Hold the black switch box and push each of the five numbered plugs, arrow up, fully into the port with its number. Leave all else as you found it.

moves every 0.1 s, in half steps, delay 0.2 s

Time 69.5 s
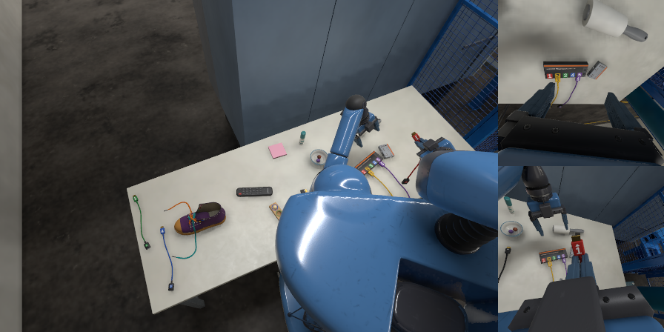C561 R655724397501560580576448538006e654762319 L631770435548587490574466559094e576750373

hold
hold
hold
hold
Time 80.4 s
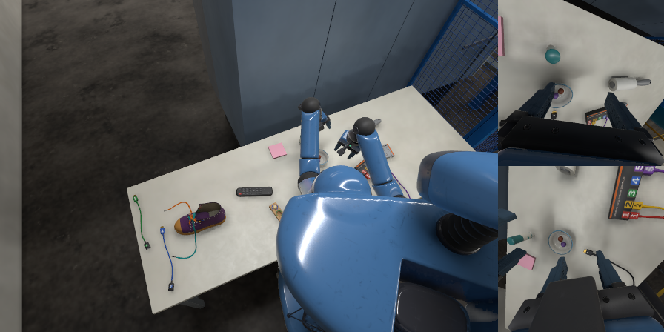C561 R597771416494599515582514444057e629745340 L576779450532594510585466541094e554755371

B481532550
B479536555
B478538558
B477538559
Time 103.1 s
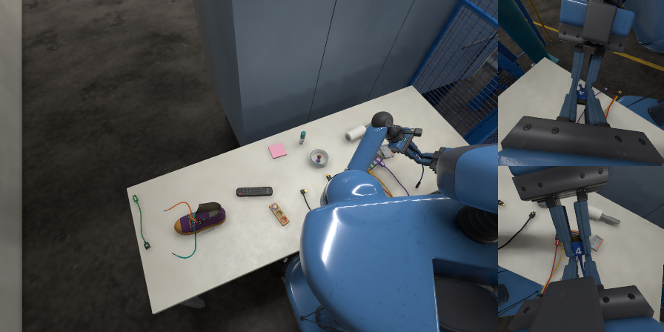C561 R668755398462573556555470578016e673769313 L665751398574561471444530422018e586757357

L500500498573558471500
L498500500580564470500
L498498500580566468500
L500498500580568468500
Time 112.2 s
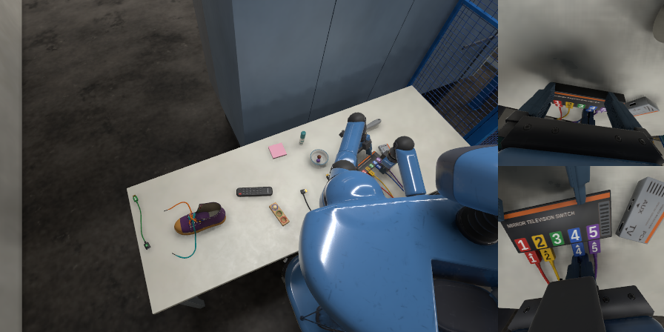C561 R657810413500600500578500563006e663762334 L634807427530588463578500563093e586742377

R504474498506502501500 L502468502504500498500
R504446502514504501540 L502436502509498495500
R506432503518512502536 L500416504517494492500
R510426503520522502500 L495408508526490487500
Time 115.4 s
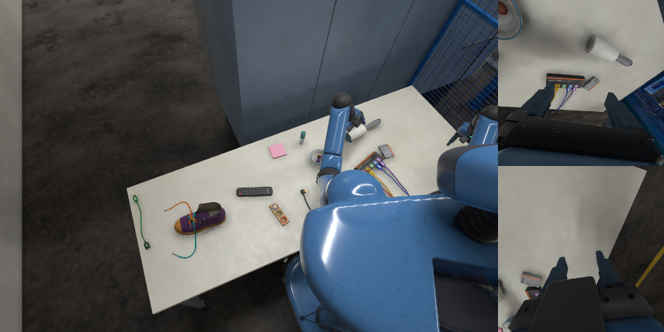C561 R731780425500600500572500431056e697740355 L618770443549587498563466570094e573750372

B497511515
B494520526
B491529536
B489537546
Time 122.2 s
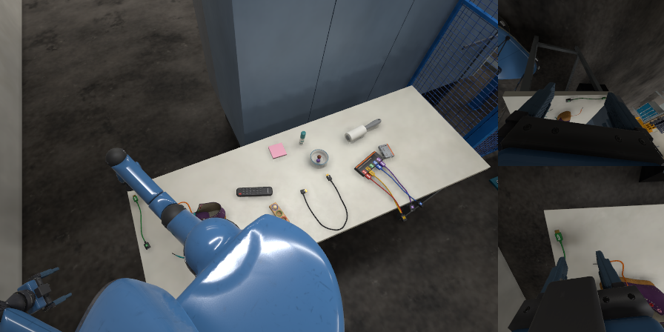C561 R371780385500600500587500550056e429740333 L322770283515587547450466580094e378750219

hold
hold
hold
hold
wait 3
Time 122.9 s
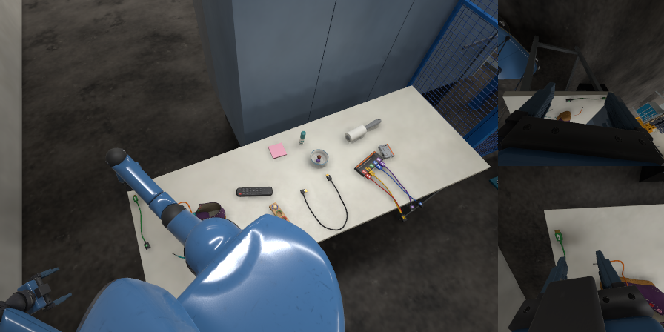C561 R372780385500600500587500550056e429740333 L322770283515587547450466580094e378750219

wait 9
R484516482
R465536466
R454556455
R451566453
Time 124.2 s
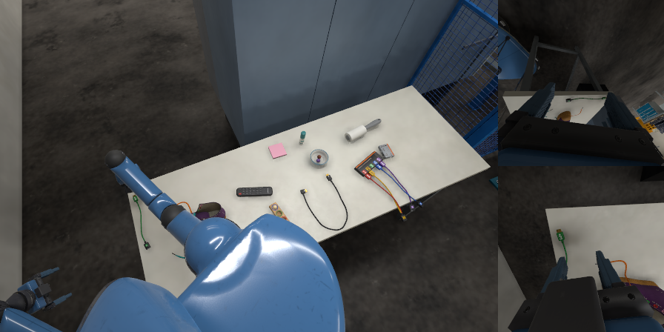C561 R368784382500600500587500550056e427740331 L322770283515587547450466580094e378750219

R462568462
R478558478
R491534489
hold
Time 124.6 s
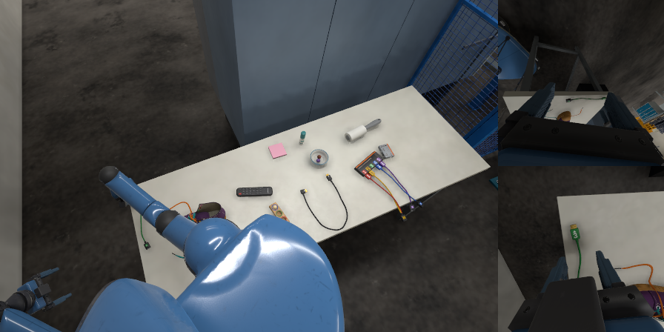C561 R359798374501600500587499550056e424740327 L322770283515587547450466580094e378750219

hold
hold
hold
hold
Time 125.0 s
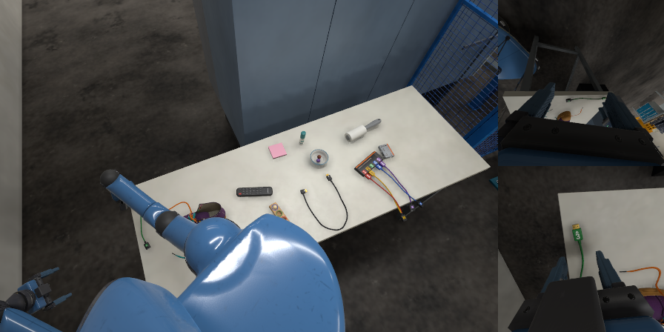C561 R359799373500600500587500550056e424740326 L322770283515587547450466580094e378750219

R502500498
hold
R502498498
hold
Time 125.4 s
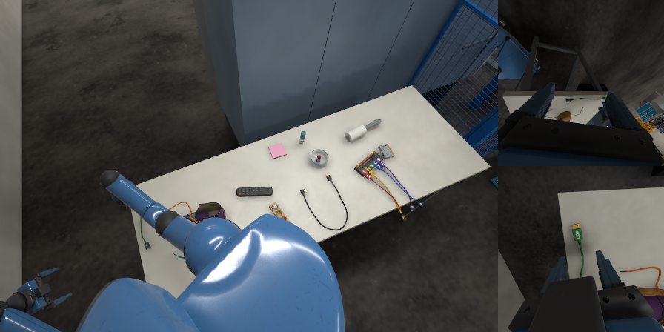C561 R359799373500600500587500550056e424741326 L322770283515587547450466580094e378750219

hold
hold
R498512502500498500460
R498526504500498500460
R498540504500496500460
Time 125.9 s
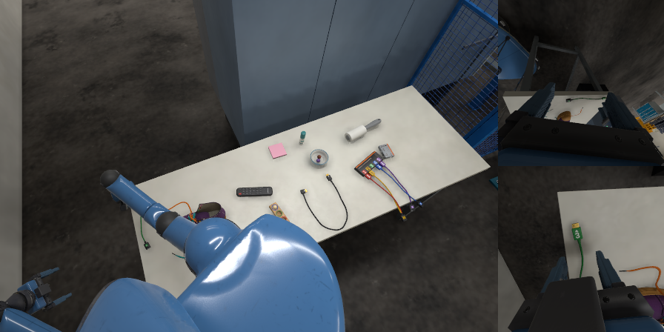C561 R360799373500600500587500550056e424741326 L322770283515587547450466580094e378750219

R497546506
R497540506500498500465
R495530506
R495516506
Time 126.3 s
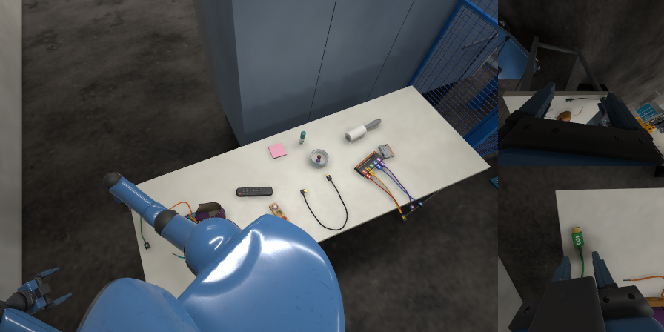C561 R359808374500600500585500552035e423739327 L322770283515587547450466580094e378750219

R495502510
hold
hold
R500500500
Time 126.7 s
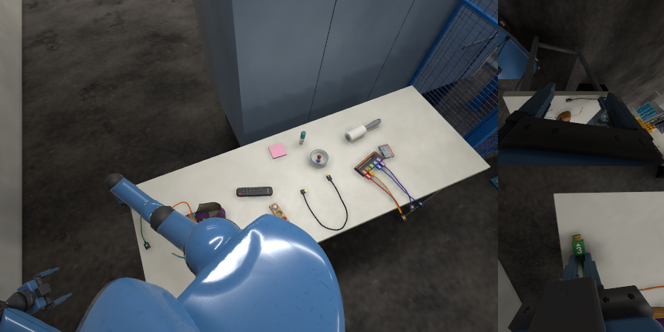C561 R358812376500600500585500552016e420734330 L322770283515587547450466580094e378750219

R500500500500500500486
hold
hold
hold
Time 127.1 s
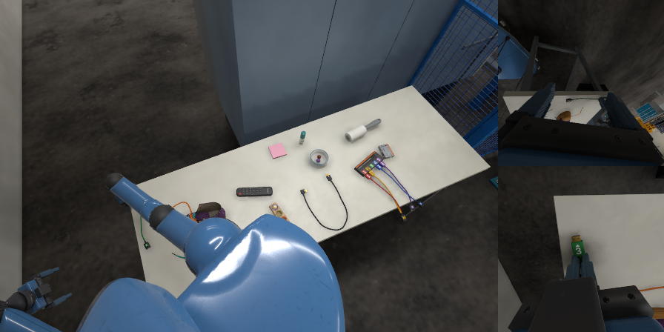C561 R358812376500600500585500552006e420734330 L322770283515587547450466580094e378750219

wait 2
R500470500
R498440500502498502500
R498416500503492508500
R500404500505482513500
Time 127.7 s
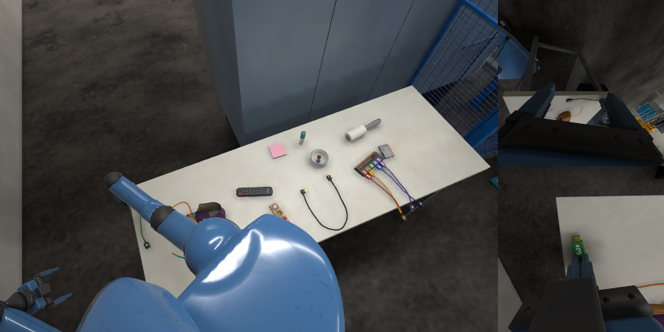C561 R357807376500600500585500553006e421735329 L322770283515587547450466580094e378750219

R498402500507474515500
R496408500507472515500
R496416502508470517500
R496422502510470517500
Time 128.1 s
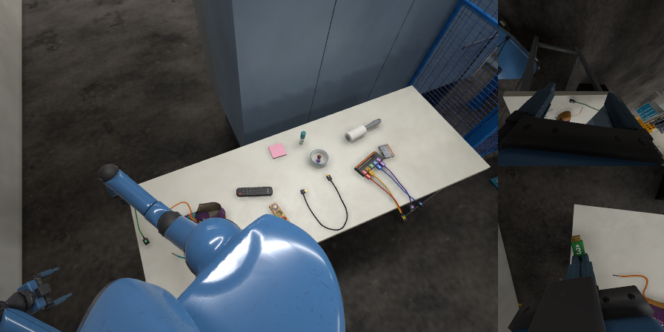C561 R357784376488599504574506567006e426743326 L322770283515587547450466580094e378750219

R496426498510470517500
R497428492512470515500
R499434488514472516500
R500436484514472518500
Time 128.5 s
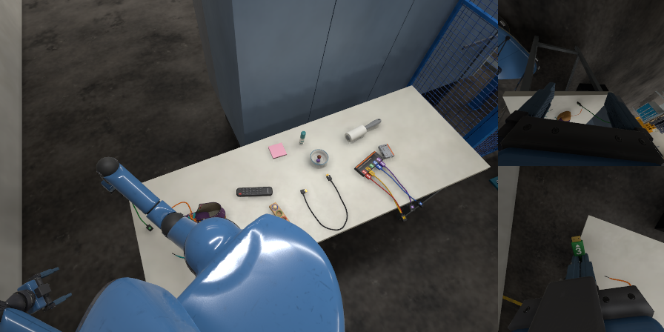C561 R356768376473596508556508583006e429745326 L322770283515587547450466580094e378750219

R500438478514472516500
R501442472516472516500
R501448468518474516500
R504450464518474516500
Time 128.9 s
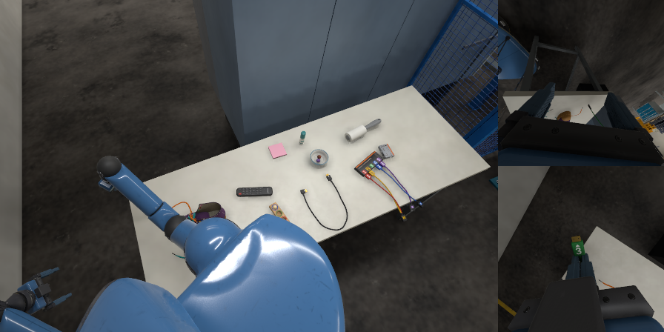C561 R356755372461591512538504592006e430747325 L322770283515587547450466580094e378750219

R504454458519474514500
R505456454519474514500
R507462448519474514500
R510464445521474512500
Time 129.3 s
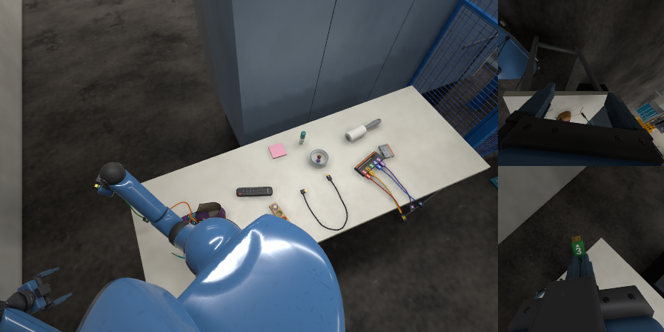C561 R357745363448584516519493598006e433751321 L322770283515587547450466580094e378750219

R508468441521474512500
R509472435521474510500
R511474431523474510500
R511474429525476511500
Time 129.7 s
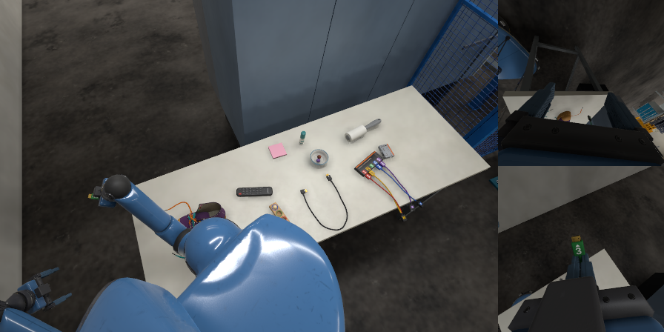C561 R358737350436575517501478598006e436756315 L322770283515587547450466580094e378750219

R514472425525476509500
R514472419525476509500
R515470413525478507500
R515470411525478507500
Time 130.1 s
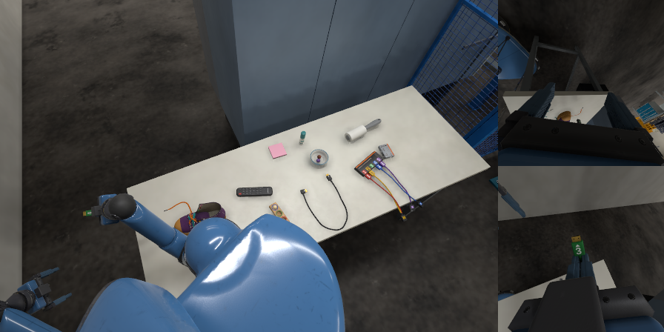C561 R361731334428567518485459590006e440760307 L322770283515587547450466580094e378750219

R514474421520482504500
R513480437514488501500
R508488465508494499500
R503496490
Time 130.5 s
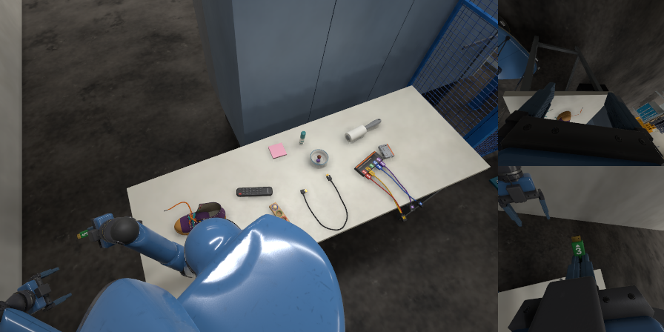C561 R365725314422560518474443578006e441763296 L322770283515587547450466580094e378750219

hold
hold
hold
hold
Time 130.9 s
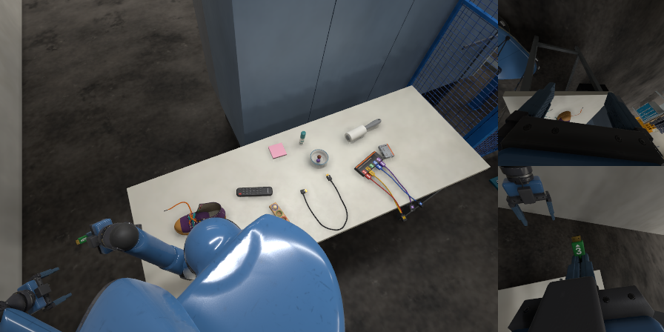C561 R365724313423561518473442577006e441762295 L322770283515587547450466580094e378750219

hold
hold
hold
hold
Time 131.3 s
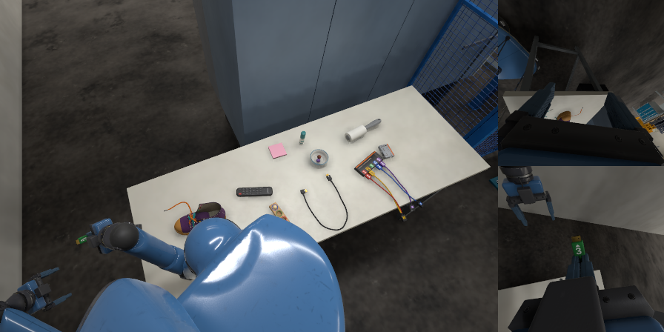C561 R365724313423561518473442577006e441762295 L322770283515587547450466580094e378750219

hold
hold
hold
hold
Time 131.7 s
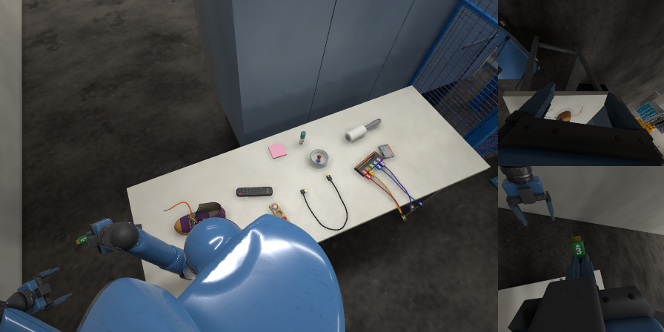C561 R365724313423561518473442577006e440762295 L322770283515587547450466580094e378750219

hold
hold
B499499498
B497496493
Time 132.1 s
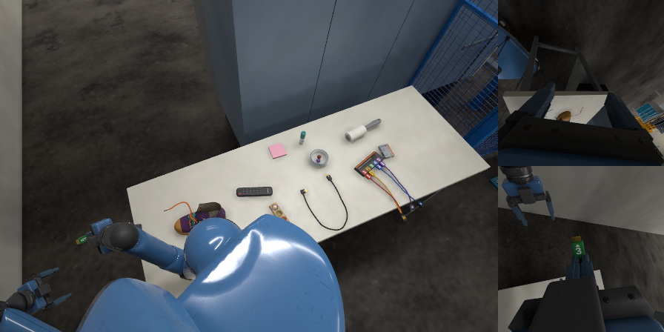C561 R365724313423561518473442577006e440762295 L322770283515587547450466580094e378750219

B496494489
B497496493
B499498497
hold
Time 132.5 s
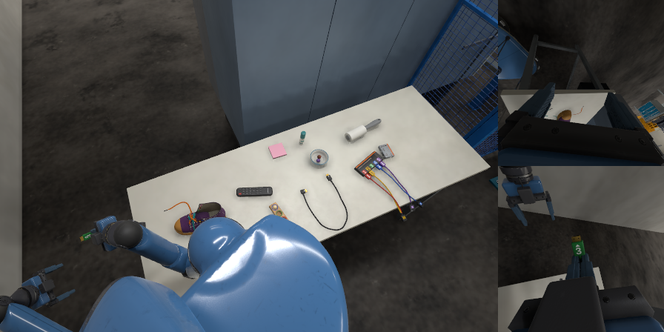C561 R369724316423561520475442578006e443762297 L325770287516587546452466581094e379750222

B499499498
B499499497
B498498496
B498497495
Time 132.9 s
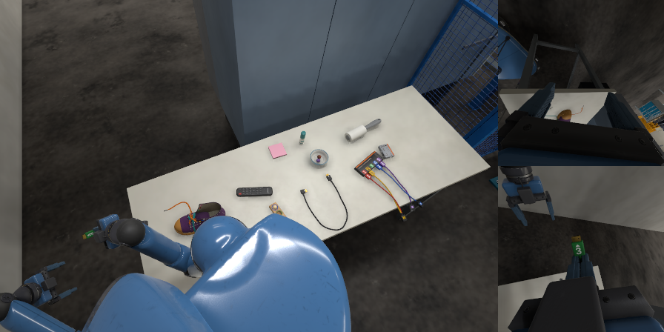C561 R370724317423561521475442578006e445762297 L326770288517587546452466581094e380750223

B497497494
B497496494
R498500498 B497496493
B497496492
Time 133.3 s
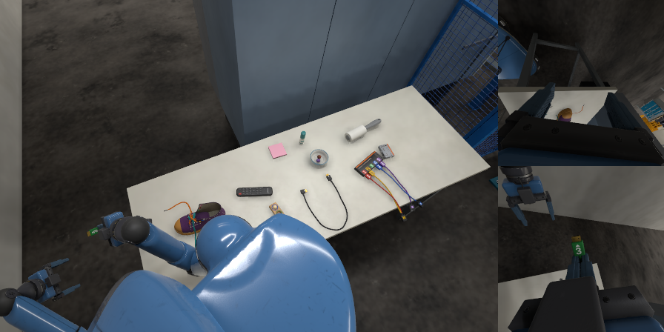C561 R373724320423561522477442578006e447762298 L329770291517587546454466582094e381750225

B497495491
B496494490
B496494489
B495494489
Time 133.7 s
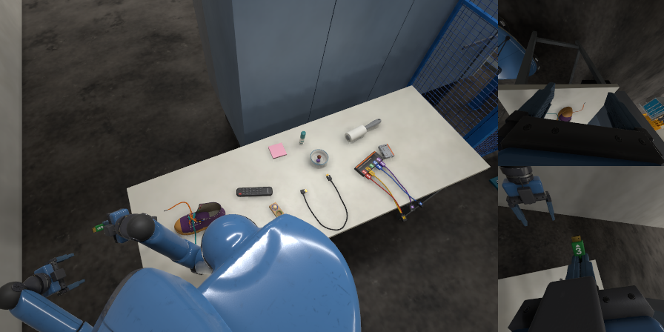C561 R377724323424561524478442579006e451762300 L332770296519587546456466583094e383750228

B495494489
B495494488
B495493487
B495492486
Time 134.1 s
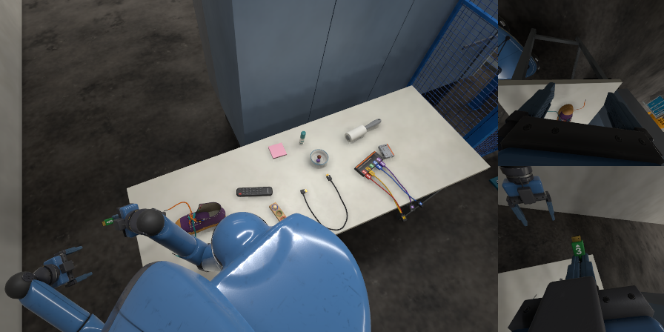C561 R385724328425561527482442580006e458762302 L339770303520587545459466585094e387750234

B495492486
B494492486
B494492485
B494492485
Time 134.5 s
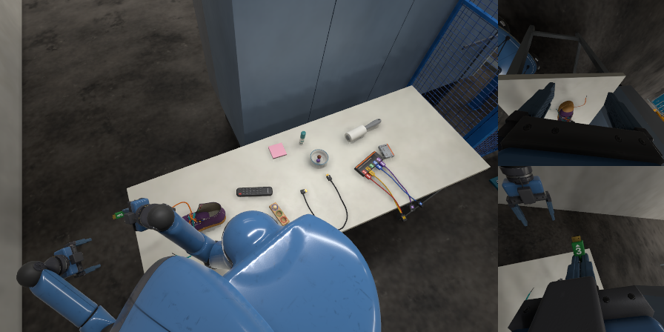C561 R392724333426561530485442580006e463762304 L345770310522587544462466586094e390750238

B494492485
B493492485
B493492484
B494491484
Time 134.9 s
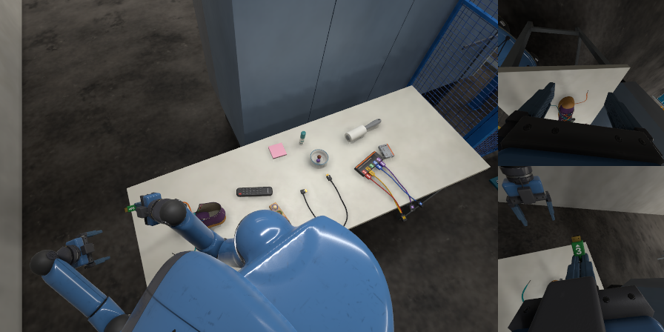C561 R401724339428561533488442581006e471762307 L353770317524587543466466588094e395750244

B494491484
B493491484
B493491484
B494492485
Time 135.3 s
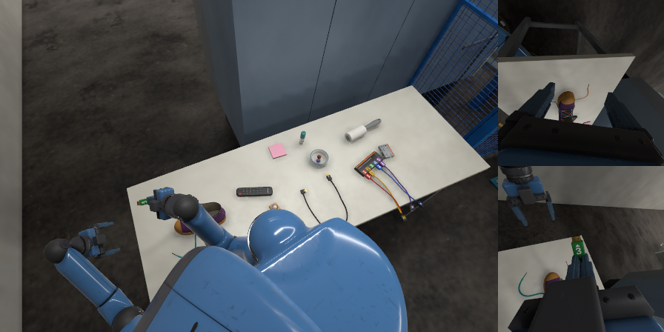C561 R411724344429561537493442581006e479762309 L362770325526587542471466589094e400750250

B494492485
B494492484
B494492485
B494492485
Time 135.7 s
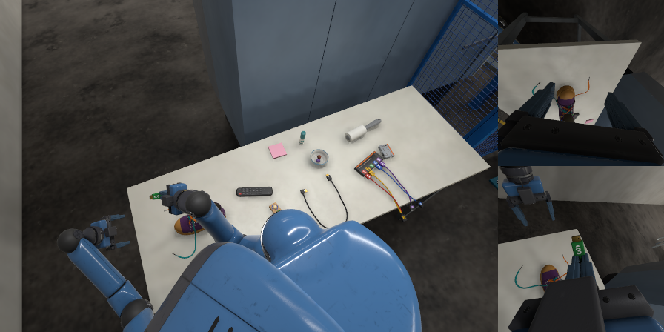C561 R422724350431561540497442582006e489762311 L372770333528587540476466591094e406750257

B494492486
B494492486
B495492486
B495493487
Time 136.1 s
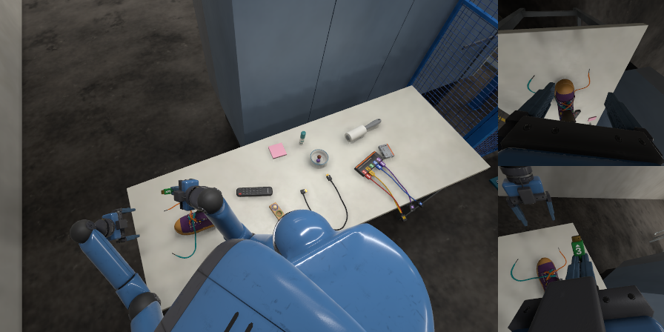C561 R430724353433561543500442582006e495762311 L380770339530587539479466592094e410750260

B495493488
B495494488
B495494489
B496494490
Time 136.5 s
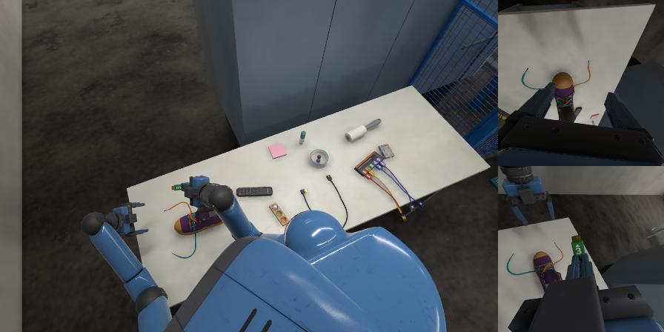C561 R440724357435561546504442582006e503762312 L389770345532587538483466593094e416750265

B496494490
B496495490
B497496492
B497496493
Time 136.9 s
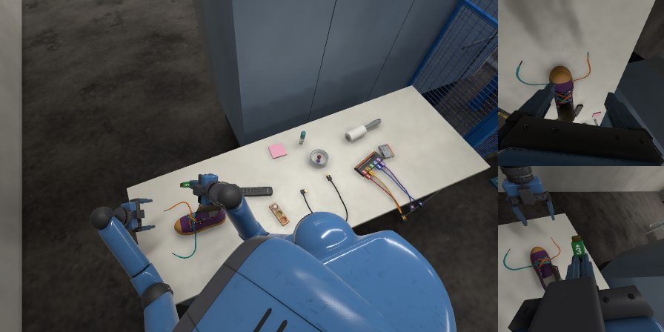C561 R446724359436561548506442581006e507762312 L394770348533587537486466593094e420750268

B497496493
B498497494
B498498495
B498498496
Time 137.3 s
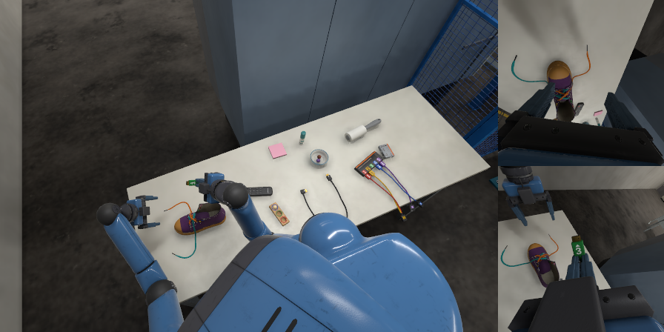C561 R451724360437561549508442581006e511762313 L399770351534587536488466593094e423750270

B499498497
B499498498
hold
B499499498
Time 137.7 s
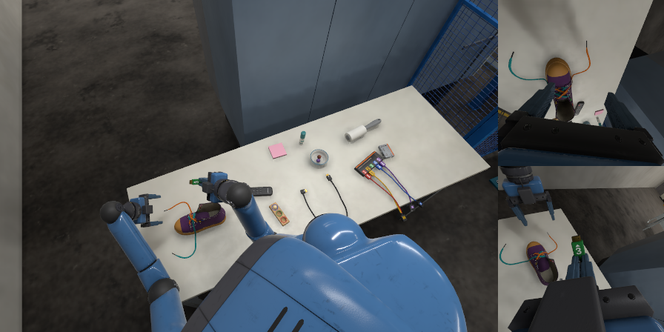C561 R453724361438561550509442581006e513762313 L401770352534587536489466593094e424750271

B496494488
B489485472
B482476457
B476470445
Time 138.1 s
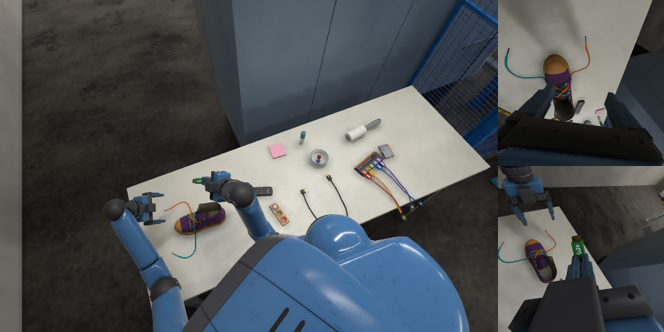C561 R458724362440561552511442581006e516762313 L406770355535587535491466594094e426750273

B473467439
B474468440
B478473448
B483480460
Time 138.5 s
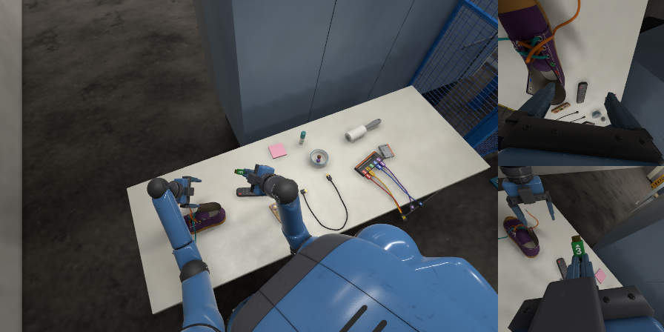C561 R505724370450560562527443577006e551762309 L452770373541587527510466594094e455750288

B490489476
B499495488
B508492484
B515482467
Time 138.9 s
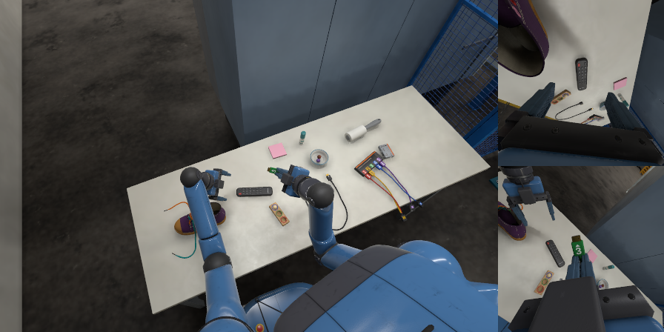C561 R522724369455560566533442575006e564762305 L470769376542587524518466592094e467750292

B520474452
B523469443
B524467440
B522470445
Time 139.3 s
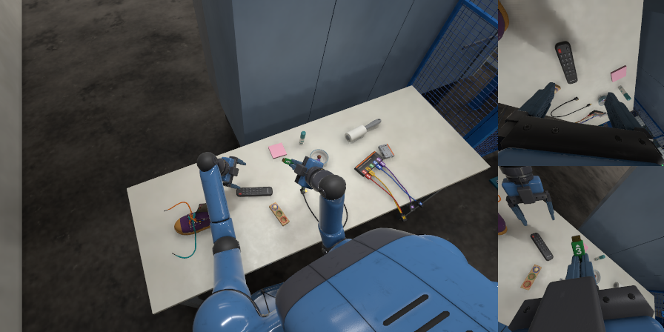C561 R541724380464561571541442571006e575762311 L490770393546587519528466590094e477750307

B517478458
B510488474
hold
B500500498
